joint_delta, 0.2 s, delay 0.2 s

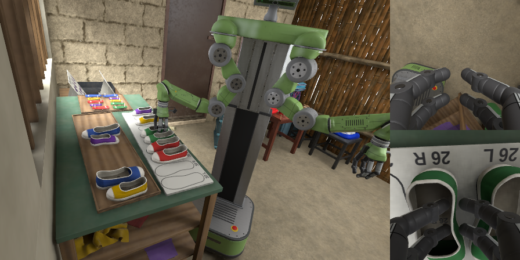R joints 71 -40 54 95 134 136 10, 188 -448 826, 9 0 -100, 65 75 6, 10, tips 19 -13 146, 18 13 146, -18 12 146, -18 -13 146. L joints 72 -24 81 58 114 154 -122, 200 564 930, 0 0 -100, 96 27 0, 12, tips 18 15 147, 18 -14 147, -18 -14 147, -18 14 147. Torso joints 711. Base. Camera 1200 86 1420, -85 -27 -44, -36 92 13

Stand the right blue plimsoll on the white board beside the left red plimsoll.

R486481559486439562466503t500499500i500501500m500502500r500498500 L500500500500500500500501i500500500m500500500r500500500
